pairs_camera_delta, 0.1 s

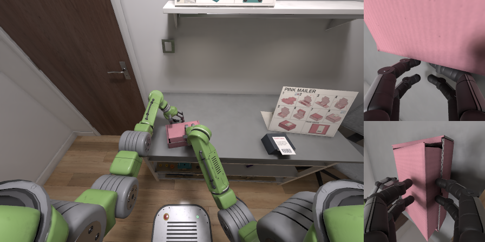R 47 82 723, -9 8 99, 13 99 -7, 40, tips 18 -28 146, 18 27 147, -18 28 147, -18 -28 147. L -14 2 851, 53 52 67, -84 45 31, 13, tips 19 15 146, 18 -15 146, -18 -15 146, -18 14 146. Base. Head 0 50. Camera 705, 0 -64 -77

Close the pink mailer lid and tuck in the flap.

R: position x=+1 y=+6 z=+2 rotation rx=-7.1 ry=+0.4 rz=-1.0 grip=+8 thumb thumb_x=+0 thumb_y=-3 thumb_z=+0 index index_x=+0 index_y=+4 index_z=+0 middle middle_x=+0 middle_y=+3 middle_z=+0 ring ring_x=+0 ring_y=-3 ring_z=+0 | L: position x=+1 y=+1 z=-1 rotation rx=-0.1 ry=+0.0 rz=-0.1 grip=+1 thumb thumb_x=+1 thumb_y=-1 thumb_z=+0 index index_x=+0 index_y=-2 index_z=+0 middle middle_x=+0 middle_y=+0 middle_z=+0 ring ring_x=+0 ring_y=+0 ring_z=+0 | base forward=+0 left=+0 turn_left=+0.0
